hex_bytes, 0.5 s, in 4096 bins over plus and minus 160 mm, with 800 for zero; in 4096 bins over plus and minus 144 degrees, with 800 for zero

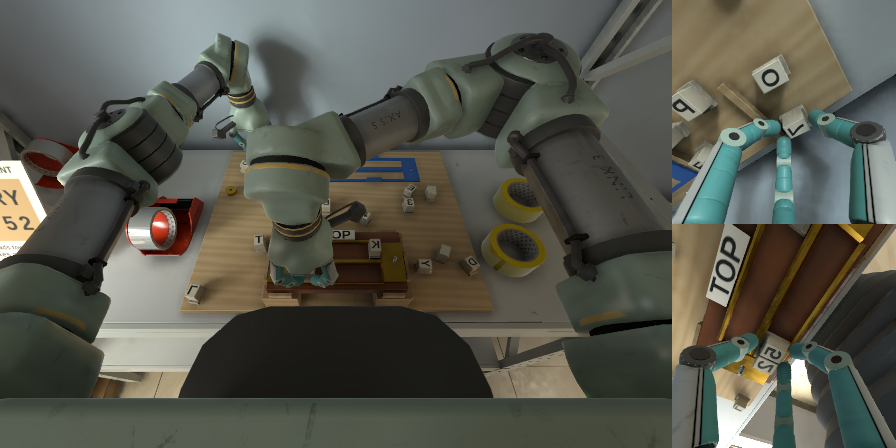R -48 420 197, -1 100 1, 0 1 -100, 33, tips 0 -41 146, 14 8 147, -14 8 146. L -206 483 602, 2 99 12, -99 0 15, 29, tips 0 39 146, 12 -7 146, -12 -7 147. Base. Head 0 54. Camera 1416, 0 81 58, 100 0 0

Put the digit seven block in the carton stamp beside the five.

800800800800800800CCB80080C7FF80080080080C7FC7FF800800800800800800DE78007A88007DB81B80283C81A808800800800800800
